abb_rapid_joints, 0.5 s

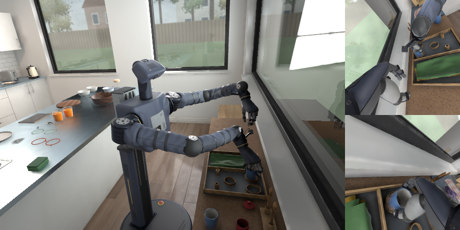R joints 80 -12 -93 58 45 -89 99, 607 113 59, 0 0 -100, 90 -45 0, 53, tips 15 12 124, 24 80 125, 6 81 125, -10 43 56, -22 42 50. L joints 64 71 -44 98 98 -77 -22, 522 359 224, 0 0 -100, -70 71 0, 40, tips 15 -20 125, 24 -74 126, 6 -75 126, -10 -41 66, -21 -39 59. Torso joints 648. Base. Camera 739 -858 768, -49 79 -37, 86 50 -7
T_ROB_R: MoveAbsJ [79.9,-11.8,-93.3,57.8,45.5,-88.8,99.3], vmax, fine, tool0;
T_ROB_R: g_MoveTo 53.5;
T_ROB_R: Set_thumb [15.1,12.0,124.5];
T_ROB_R: Set_index [24.0,80.4,125.2];
T_ROB_R: Set_middle [5.9,80.6,125.0];
T_ROB_R: Set_ring [-9.7,43.0,55.8];
T_ROB_R: Set_little [-21.9,41.5,50.5];
T_ROB_L: MoveAbsJ [63.6,71.1,-44.1,97.6,98.1,-77.5,-22.0], vmax, fine, tool0;
T_ROB_L: g_MoveTo 39.8;
T_ROB_L: Set_thumb [15.0,-19.6,124.6];
T_ROB_L: Set_index [23.7,-74.3,125.6];
T_ROB_L: Set_middle [6.1,-74.5,125.6];
T_ROB_L: Set_ring [-9.6,-40.7,65.6];
T_ROB_L: Set_little [-21.0,-39.4,59.4];
Set_torso [647.9];
Set_base [0.0,0.0,0.0];

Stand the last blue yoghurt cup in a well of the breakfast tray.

T_ROB_R: MoveAbsJ [79.8,-11.7,-93.4,58.1,45.4,-89.0,99.5], vmax, fine, tool0;
T_ROB_R: g_MoveTo 70.4;
T_ROB_R: Set_thumb [15.1,3.0,124.5];
T_ROB_R: Set_index [24.0,88.7,125.2];
T_ROB_R: Set_middle [6.0,88.9,125.0];
T_ROB_R: Set_ring [-9.7,40.4,63.6];
T_ROB_R: Set_little [-20.9,39.3,57.1];
T_ROB_L: g_MoveTo 40.0;
T_ROB_L: Set_thumb [15.1,-19.4,124.6];
T_ROB_L: Set_index [23.7,-74.1,125.6];
T_ROB_L: Set_middle [6.1,-74.6,125.6];
T_ROB_L: Set_ring [-9.7,-40.7,65.4];
T_ROB_L: Set_little [-20.8,-39.4,59.3];
